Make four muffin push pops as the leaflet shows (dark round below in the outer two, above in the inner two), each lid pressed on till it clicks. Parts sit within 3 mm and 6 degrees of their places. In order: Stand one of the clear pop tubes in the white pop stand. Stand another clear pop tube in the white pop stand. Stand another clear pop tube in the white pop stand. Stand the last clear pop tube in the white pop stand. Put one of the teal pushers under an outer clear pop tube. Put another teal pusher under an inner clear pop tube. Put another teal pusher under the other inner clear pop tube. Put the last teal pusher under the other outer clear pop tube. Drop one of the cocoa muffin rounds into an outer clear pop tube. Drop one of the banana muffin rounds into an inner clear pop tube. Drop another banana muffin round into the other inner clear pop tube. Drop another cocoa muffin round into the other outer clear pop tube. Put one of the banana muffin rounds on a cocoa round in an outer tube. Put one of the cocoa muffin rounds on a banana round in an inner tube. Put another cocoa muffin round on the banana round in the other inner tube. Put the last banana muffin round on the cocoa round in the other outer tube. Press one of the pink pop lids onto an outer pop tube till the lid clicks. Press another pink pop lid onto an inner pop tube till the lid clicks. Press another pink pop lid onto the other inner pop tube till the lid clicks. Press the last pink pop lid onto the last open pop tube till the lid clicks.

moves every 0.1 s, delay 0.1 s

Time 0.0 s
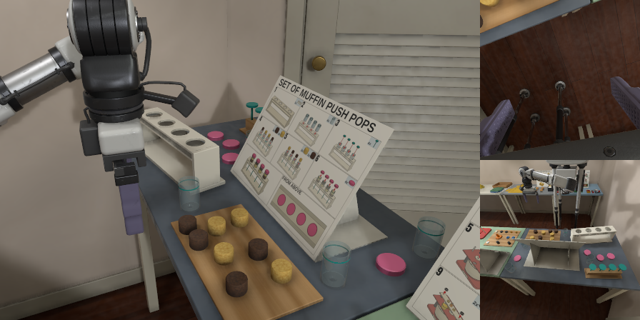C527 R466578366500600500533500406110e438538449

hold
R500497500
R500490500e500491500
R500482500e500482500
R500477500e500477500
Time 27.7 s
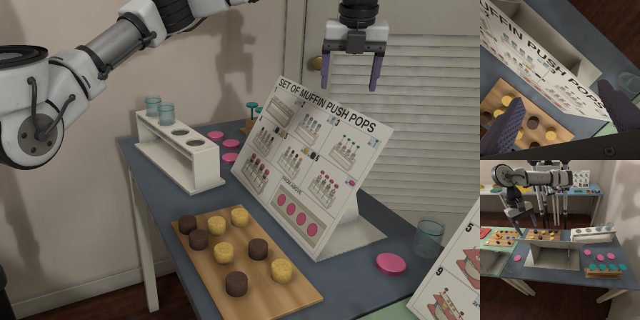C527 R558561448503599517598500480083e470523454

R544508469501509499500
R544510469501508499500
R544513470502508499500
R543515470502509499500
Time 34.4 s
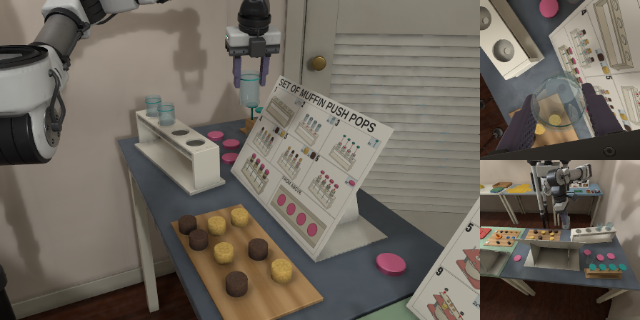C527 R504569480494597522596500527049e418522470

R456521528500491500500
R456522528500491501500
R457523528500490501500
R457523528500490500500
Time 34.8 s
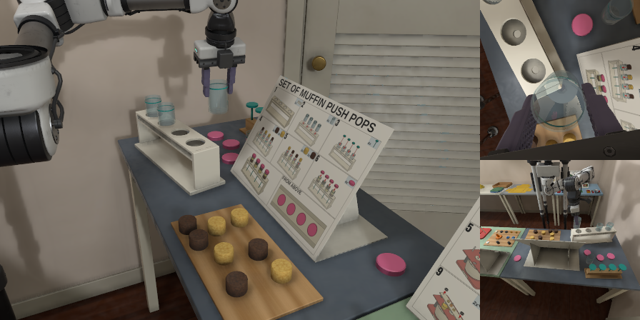C527 R488577491492597521592499539049e401527469

R457524527500491500500e468516495
R459524526500491500500e472517495
R466522522500492500500
R474519517501494500500
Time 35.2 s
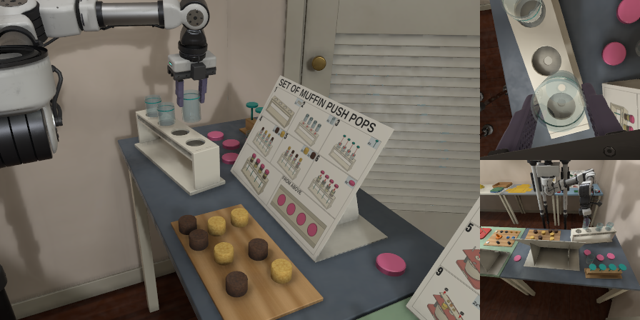C527 R467589504488598519585500553049e387533467

R485511510501496500500
hold
hold
hold
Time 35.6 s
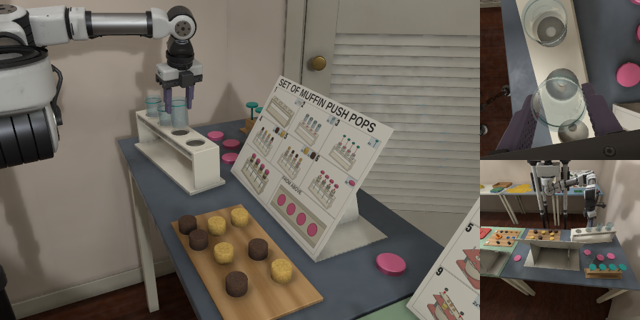C527 R459594509487597518581499559049e382536466

hold
R500503500
R500507500
R500510500
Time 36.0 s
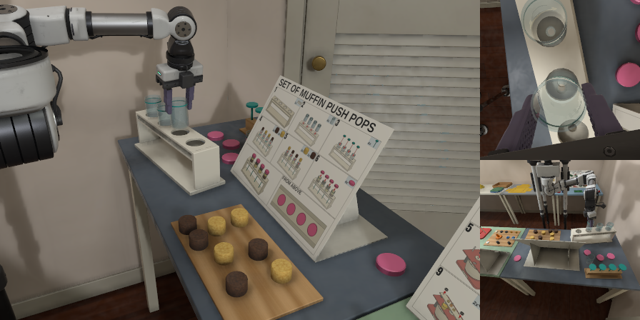C527 R459595509487597519581499559049e383536466

R500510499
R500510499
R500510500
R500510500
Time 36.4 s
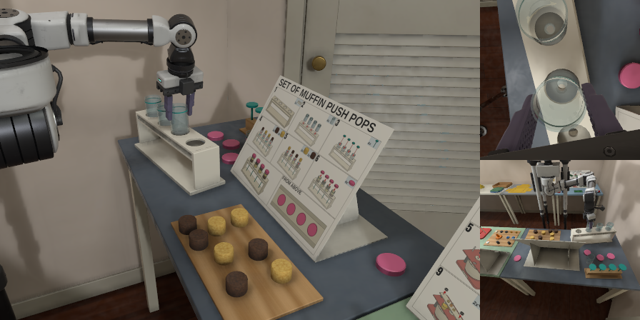C527 R459599508487597519581500558049e382538466

R500510500
R500509500
R500507500
hold
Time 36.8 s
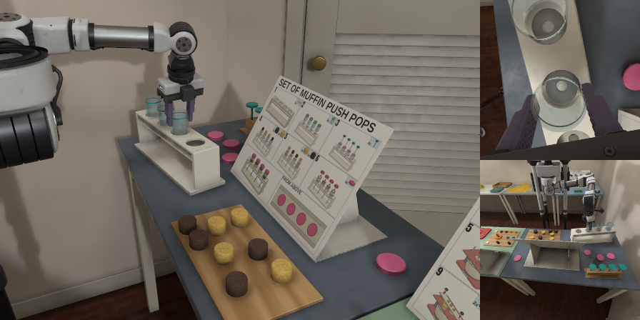C527 R459603509487597519581499559049e382540467

R500501500
hold
hold
R500500500500500500526
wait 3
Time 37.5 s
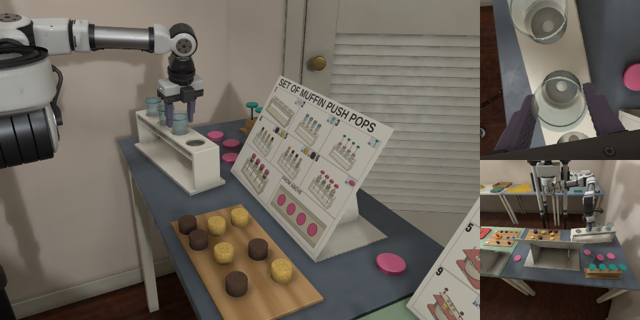C527 R459604508487597519581500558059e382540467

hold
hold
R500495500
R500485500
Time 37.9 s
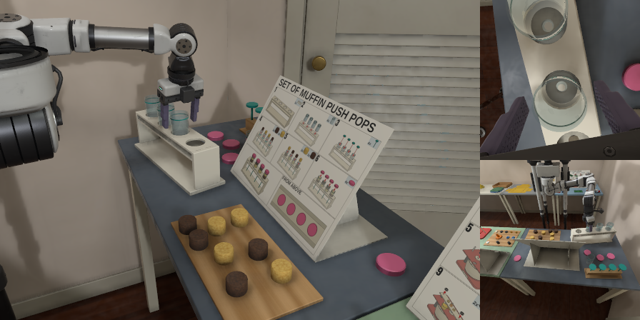C527 R459604508487597519581499558075e382540467

R500472500
R500463500
R500462500
R500469500
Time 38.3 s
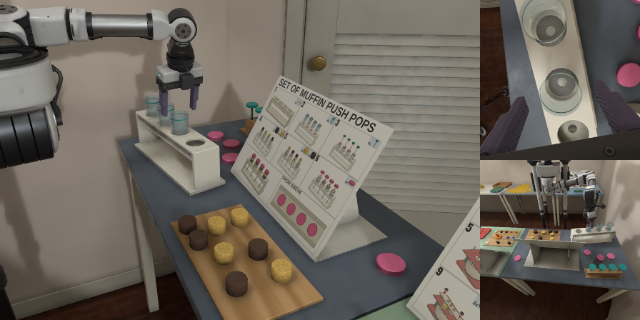C527 R459593509487597519581499559075e383535466

R500480500
hold
hold
hold
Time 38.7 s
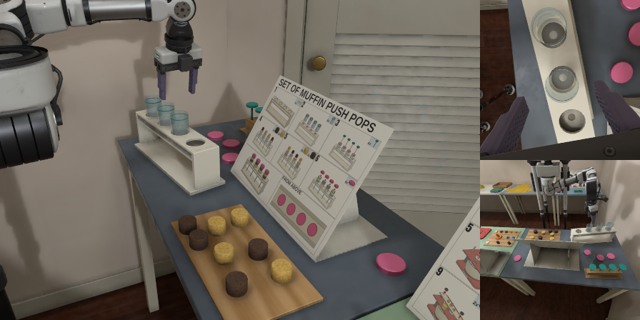C527 R459584508487597519581499559075e383531465

R500500500
B500501500
B501504500
B503509500
B506516500
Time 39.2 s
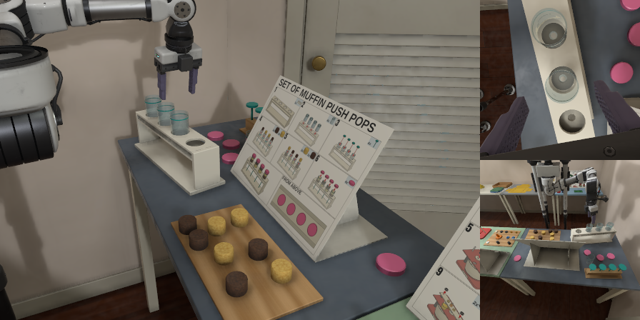C527 R459584509487597519581499559075e383531465

B509523500
B512529500
B513534501
B514537501
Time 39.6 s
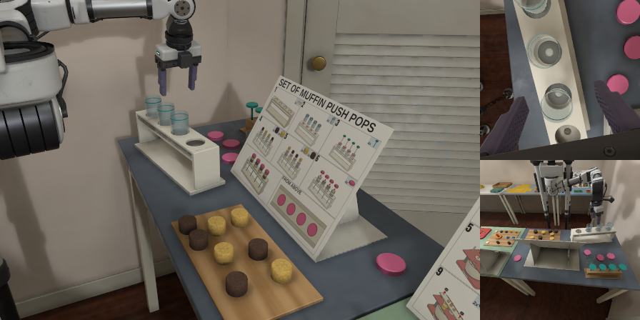C527 R458584519487597519581499559075e382531475

B515539500
B516540500
B516541500
B516540501
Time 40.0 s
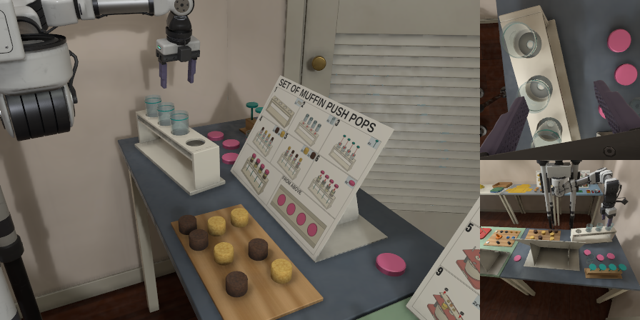C527 R455584536487597519581499559075e379531493

B515537501
B513533500
B511529500
B509524500
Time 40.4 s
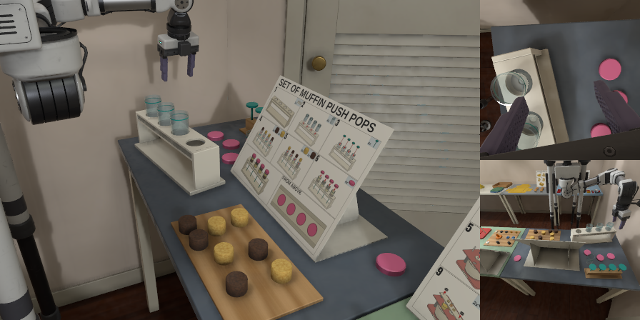C527 R453584552487597518581499559075e377531510

B507518500
B504511500
hold
hold
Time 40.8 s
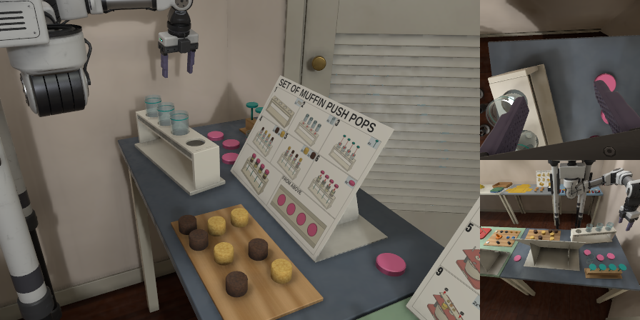C527 R452584563487597518581500559075e375531519

hold
hold
hold
hold
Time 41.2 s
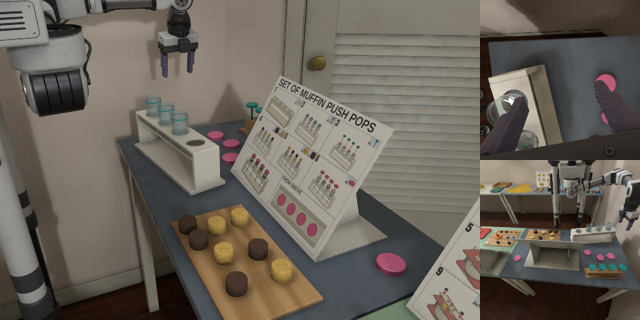C527 R452584563487597519581499559075e375531518

hold
R512504494499504500500
R526509488498509499500
R537514482497514498500
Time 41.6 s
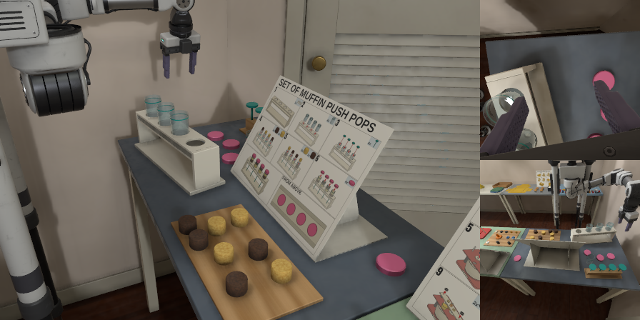C527 R453584562488598518582500557075e376531519

R543516479496516498500
R545517478495517498500
R546517478495517498500
R546518478495517498500
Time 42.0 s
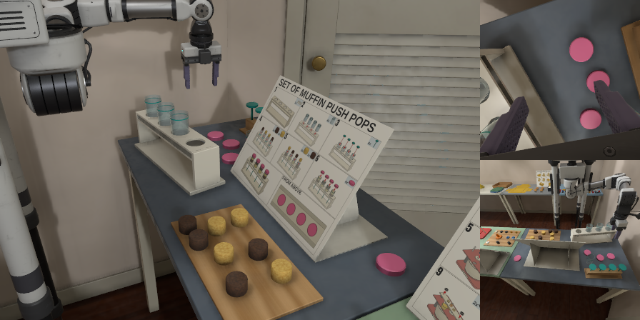C527 R473592552495599514594500534075e387535524

R545518478496517499500
R544519478496517499500
R544520478495517499500
R543522478495517499500
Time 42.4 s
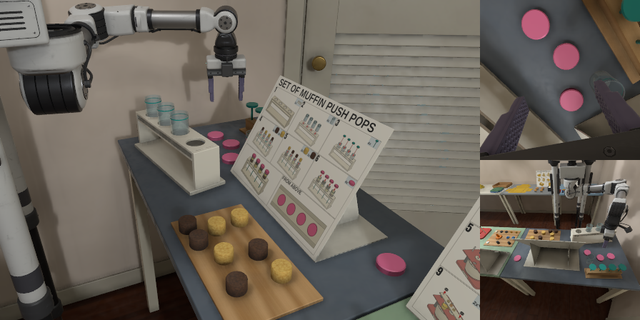C527 R493600543499600508600500509075e402541529

R541523479495516500500
R533522483496514500500
R523520488497511500500
R511512494
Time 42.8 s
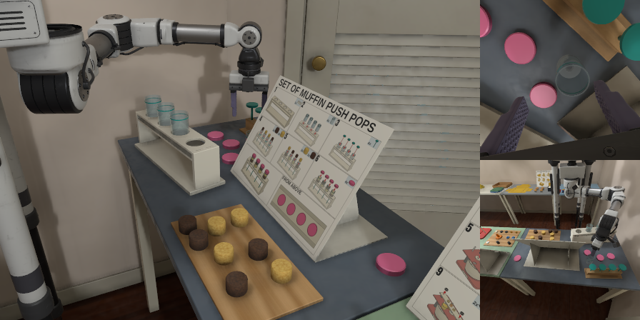C527 R509610535499600501599501487075e418548530

hold
hold
hold
hold
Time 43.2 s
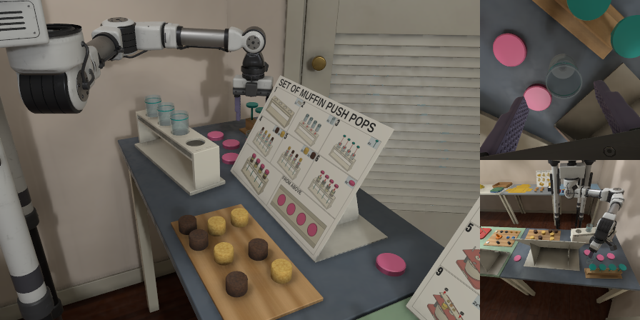C527 R510612534500600500599500484075e421550530

R503508499
R504518499
R503529499
R501534500
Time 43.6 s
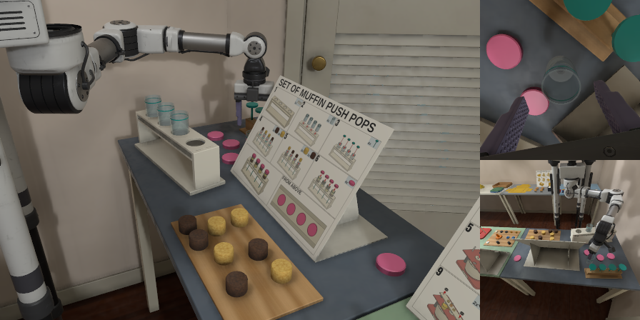C527 R511615534500600500599500484075e422552530

R500530500
R501522500500501499500
R500512499
R500503500500500500500
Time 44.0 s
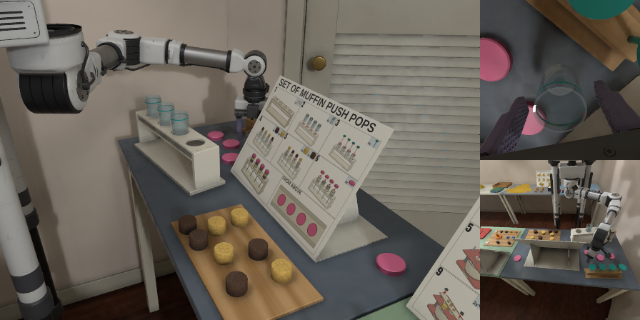C527 R512628534500600500599500483075e422558531

hold
R500500500500500500460
R500500500500500500460
R500500500500500500460
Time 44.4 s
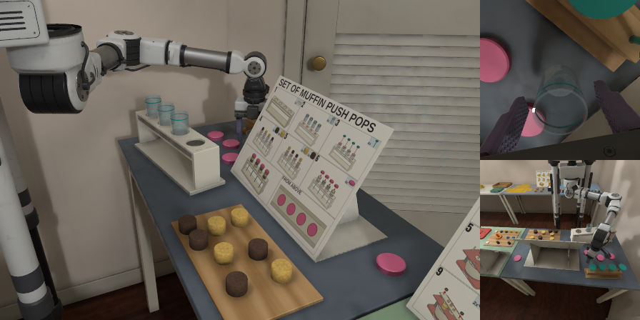C527 R512629534500600500599500483075e422559531

R500500500500500500460
R500500500500500500460
R500500500500500500490
R500498500500499500490
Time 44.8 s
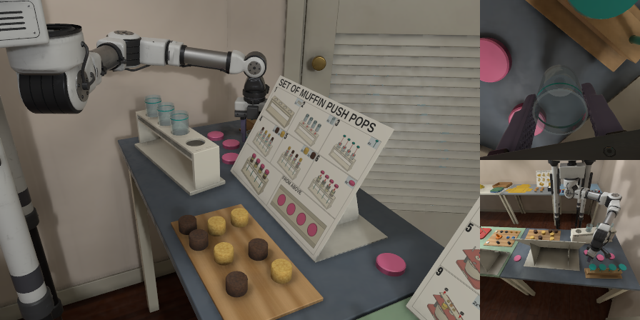C527 R512629534500600500599500483049e422559531

R500486500500497500490
R499471499500495500500
R496458496500491500500
R492452492500487500500e490479500
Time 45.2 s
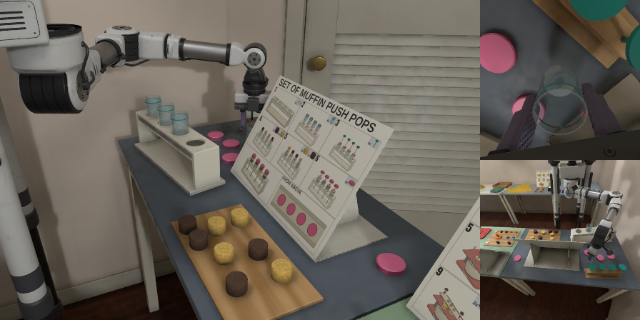C527 R511620533500600500599500489049e422555531

R488451487500485500500e487477499
R483454482500485500500
R477461476499485501500
R472467471499485501500
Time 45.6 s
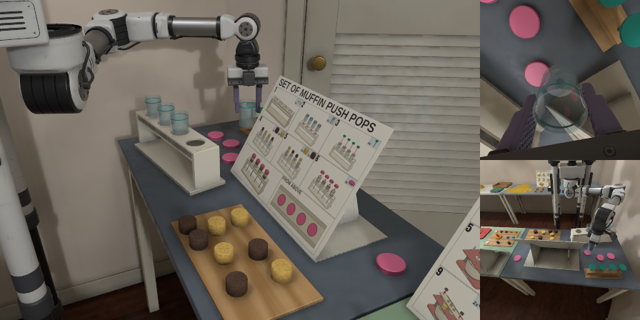C527 R505600527501600501599499511049e416545530

R468475467499485500500
R465482464499485500500
R463490462499486501500
R463497461499486501500
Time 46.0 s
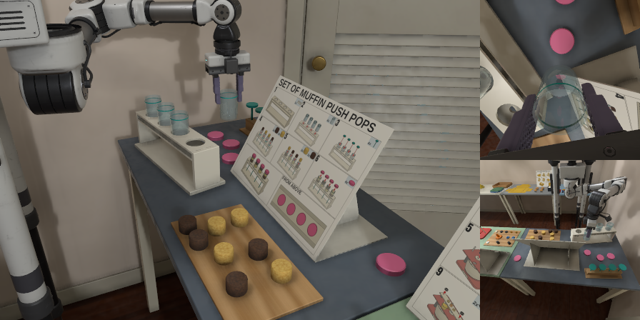C527 R493590514501600501595499531049e404537528

R463503461499485501500
R464507462499485500500
R470511469499488500500
R478512477499491500500
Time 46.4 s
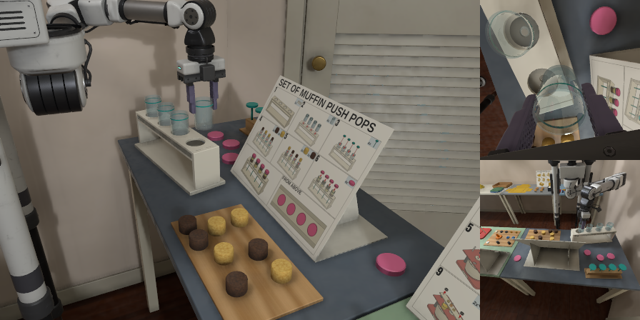C527 R476591496501600501585499552049e392534525

R489508487499494501500
hold
R500501499500500500500
hold
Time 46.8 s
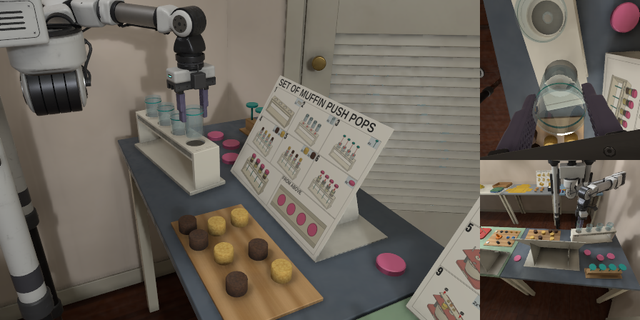C527 R472594492500600500581500558049e388533524

hold
R501503501
R501507501
R501510501
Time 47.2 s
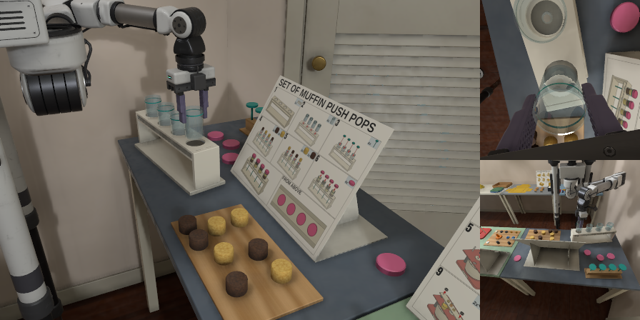C527 R472595492500600500581500558049e388534524

R500510500
R500510500
R500509500
R500510500
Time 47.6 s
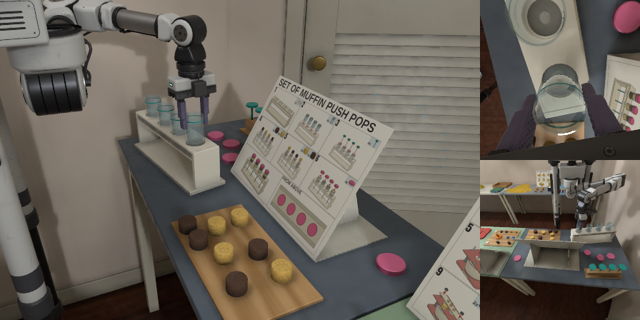C527 R472600492500600500581500558049e389536525

R500510500
R500509500
R500507500
R500504500
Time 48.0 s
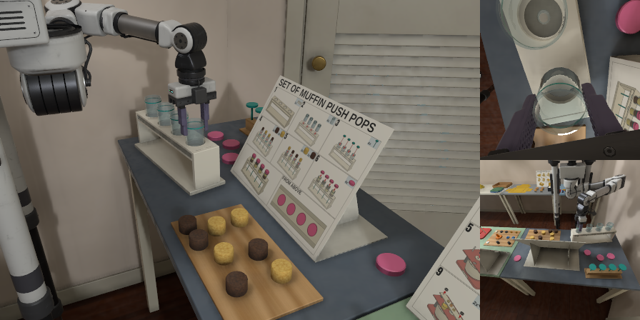C527 R472604492500600500581500558049e389537526

hold
hold
R500500500500500500515
hold
hold
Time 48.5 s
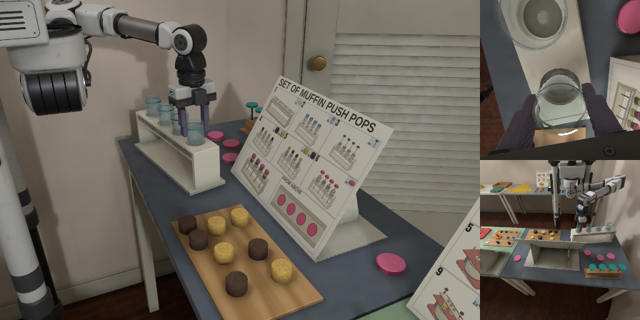C527 R472604492500600501581500558050e389538526

hold
hold
hold
R500493500
R500479500
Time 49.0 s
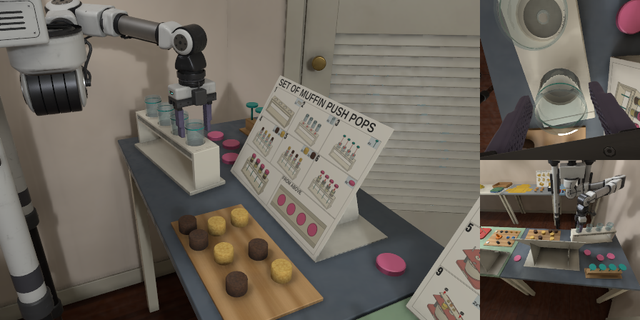C527 R472604492500600501581500558064e389538526

R502471503
R507471509
R516477519
R527483530
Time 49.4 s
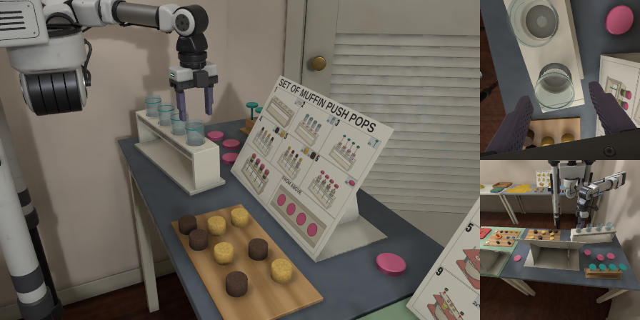C527 R474592495500600501581499558064e389533524

R533489537
R536492540
R536495541
R536498542
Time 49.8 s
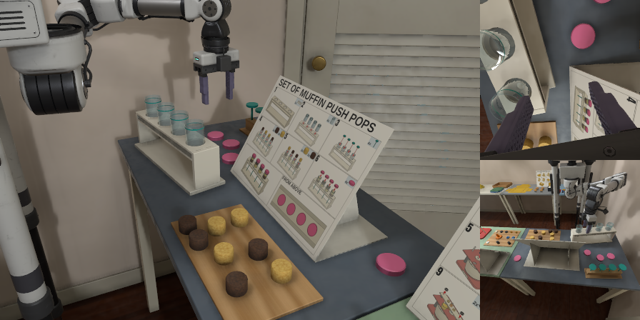C527 R488587510500600500581500558064e398532526

R536501542
R536503541
R536506541
R536509541
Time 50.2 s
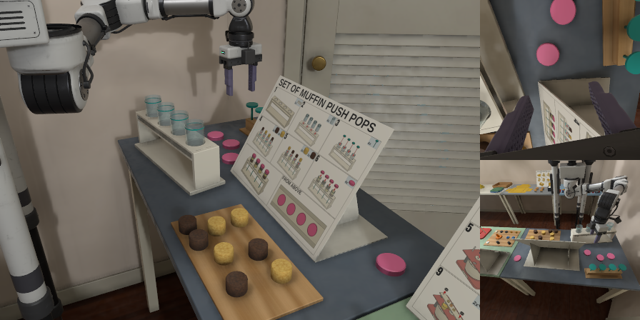C527 R504588528500600500581500558064e412534528

R536514540
R535519539
R532526536
R527534532
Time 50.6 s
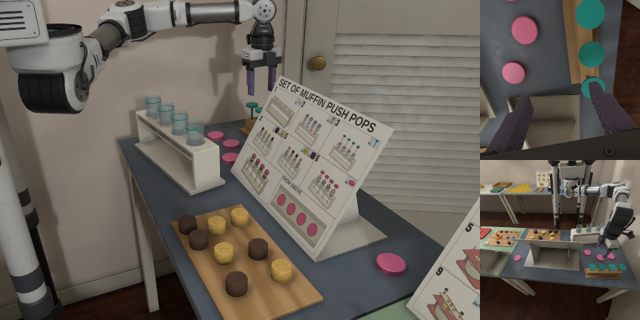C527 R518594545500600500581501558064e428539528

R520538524
R512536514
R506526506
R502513502
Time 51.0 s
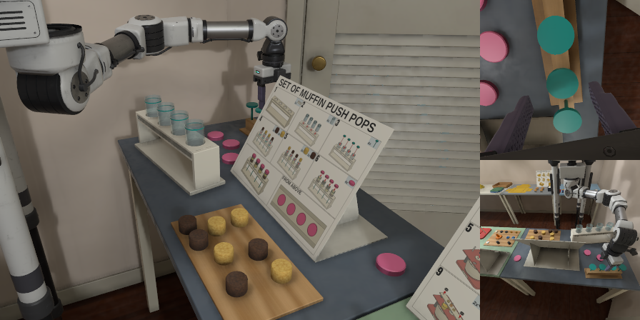C527 R525609554500600500581500558064e439548526

hold
hold
hold
R500506500
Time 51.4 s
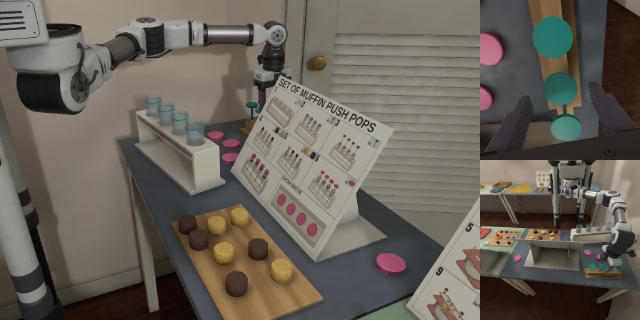C527 R526610554500600501581500558064e440550527

R500511501
R500514501
R501512501
R501507500
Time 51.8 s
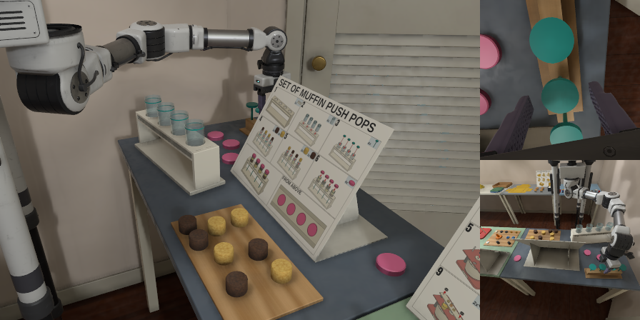C527 R526615554500600501581500558064e440552527

hold
hold
R499500500500500500493
hold
hold
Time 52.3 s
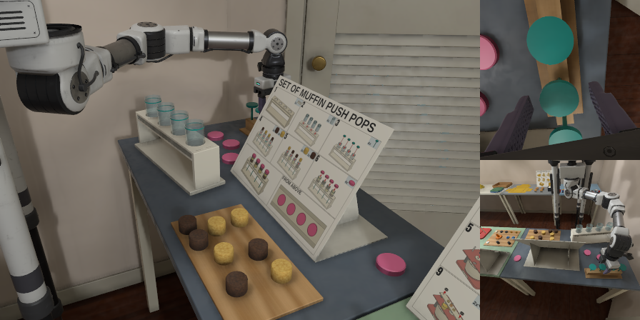C527 R526616554500600501581500558064e440553527

hold
R500500500500500500493
hold
R500500500500500500493
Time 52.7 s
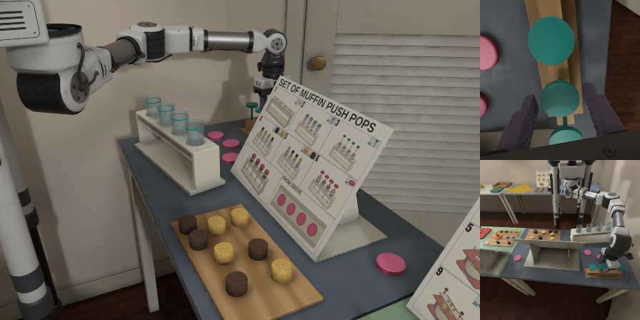C527 R526616554500600501581500558052e440553527

hold
R500500500500500500493
hold
R500500500500500500493
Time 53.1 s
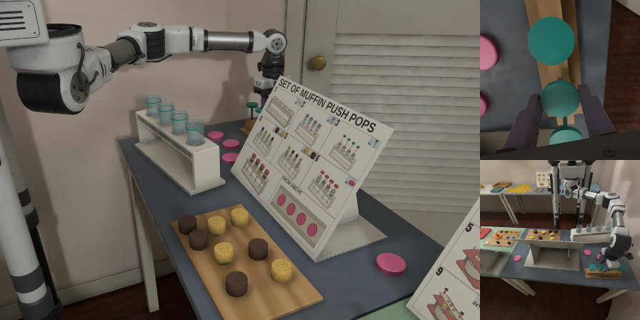C527 R526616554500600501581500558041e440553527

hold
R500498500
R500486500
R500472500
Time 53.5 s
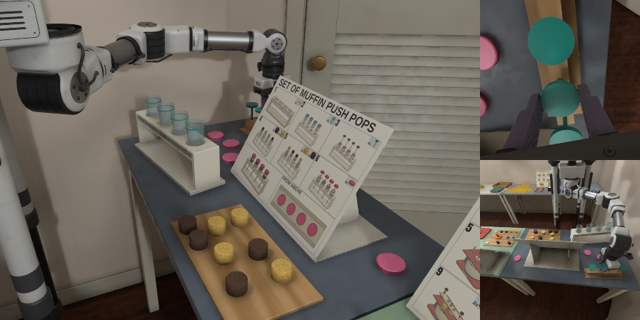C527 R526616554500600501581500558040e440552527

R500461500
R497458500
R484463498
R468471496
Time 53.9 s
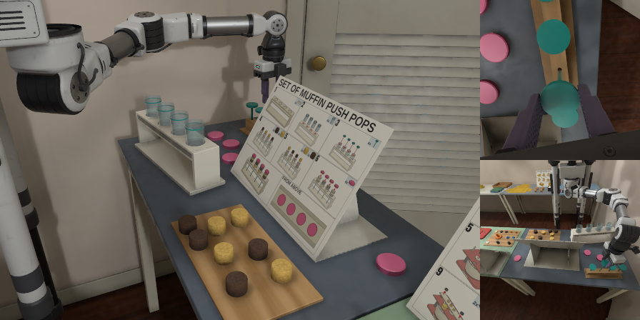C527 R525601554500600501581499558040e439545526

R457475496
R453477495
R451479495
R450480494
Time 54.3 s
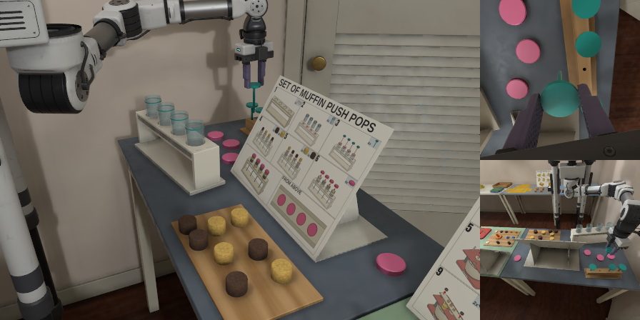C527 R509590552501600501581499558040e422538528

R449481494
R449482494
R449483495
R449483495
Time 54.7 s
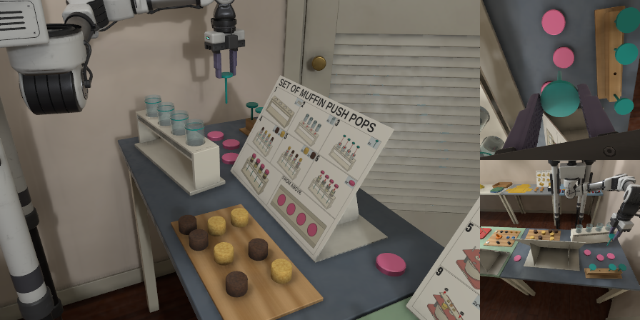C527 R487581550500600501581499558040e400533527

R449484494
R448485494
R448486495
R448488495
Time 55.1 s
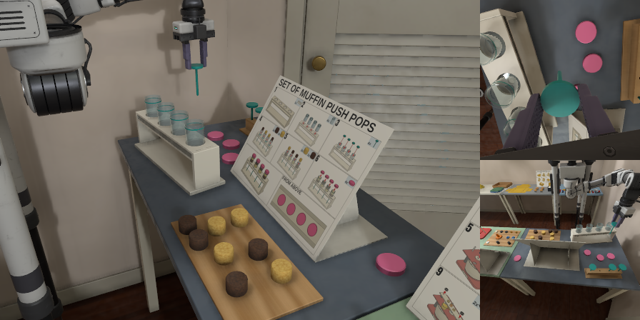C527 R466574547500600501581499558040e380530521

R447491494
R448494494
R459500495
R472507497
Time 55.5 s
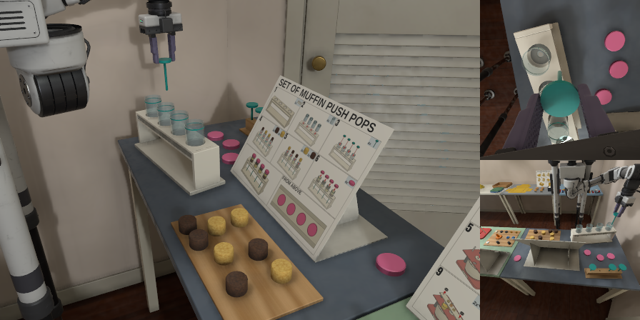C527 R446570545500600501581499558040e362531510

R485506499
R495503500
hold
hold
